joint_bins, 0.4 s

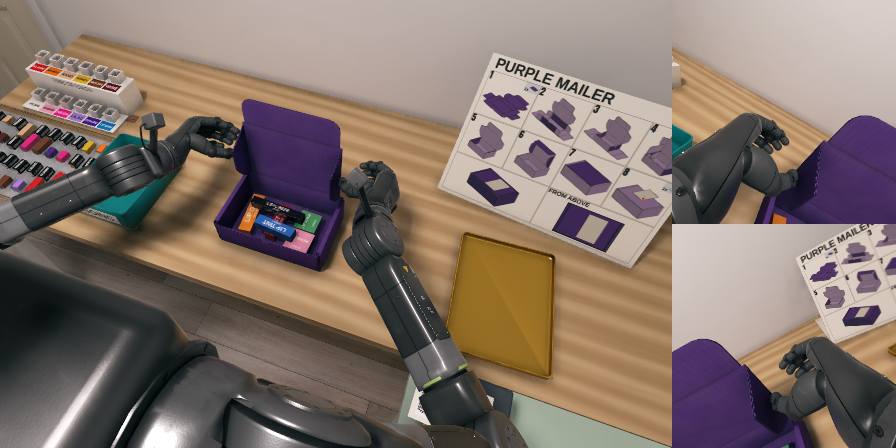R joints 18 36 -42 108 -6 -40 121, 524 -118 142, 51 72 -47, 82 -57 1, 37, tips 14 23 123, 21 75 125, 4 75 125, -13 76 122, -28 77 109. L joints 17 38 -38 108 -3 -38 118, 525 136 142, 50 -72 -47, -82 -57 0, 38, tips 14 -22 124, 21 -75 125, 4 -75 125, -13 -76 122, -27 -77 109. Torso joints 375. Base. Camera 9 -253 754, 54 18 -83, 33 -94 2

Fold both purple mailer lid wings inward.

148 146 110 117 166 161 108 140 129 124 128 128 129 128 128 128 128 128 129 128 128 128 128 149 147 108 116 167 160 109 136 129 130 128 128 128 128 128 127 128 128 128 128 128 128 128 128 128 128 128
